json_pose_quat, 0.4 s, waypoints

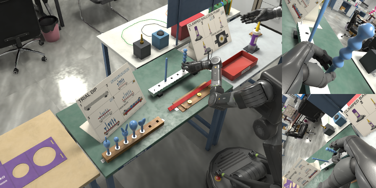R 431 -111 496, 5 98 -19, 92 -12 -38, 96, tips 15 -12 123, 21 106 124, 4 106 125, -13 107 122, -28 104 102. L 644 153 115, 89 12 -43, 13 -99 0, 8, tips 15 -37 124, 24 -59 126, 5 -60 125, -10 -42 56, -22 -42 51. Base. Camera -556 1127 1376, 62 -32 -71, -48 -87 -3
{"right": {"position": [0.431, -0.111, 0.496], "rotation": [0.520, -0.653, -0.410, -0.368], "gripper": 0.096, "thumb": [0.015, -0.012, 0.123], "index": [0.021, 0.106, 0.124], "middle": [0.004, 0.106, 0.125], "ring": [-0.013, 0.107, 0.122], "little": [-0.028, 0.104, 0.102]}, "left": {"position": [0.644, 0.153, 0.115], "rotation": [0.036, -0.845, -0.053, -0.532], "gripper": 0.008, "thumb": [0.015, -0.037, 0.124], "index": [0.024, -0.059, 0.126], "middle": [0.005, -0.060, 0.125], "ring": [-0.010, -0.042, 0.056], "little": [-0.022, -0.042, 0.051]}, "base": [0.000, 0.000, 0.000]}

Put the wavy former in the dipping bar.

{"right": {"rotation": [0.520, -0.652, -0.410, -0.368]}, "left": {"position": [0.643, 0.152, 0.104], "rotation": [0.039, -0.840, -0.051, -0.538], "gripper": 0.000, "thumb": [0.017, -0.053, 0.118], "index": [0.022, -0.050, 0.123], "middle": [0.005, -0.052, 0.121], "ring": [-0.011, -0.042, 0.056]}}
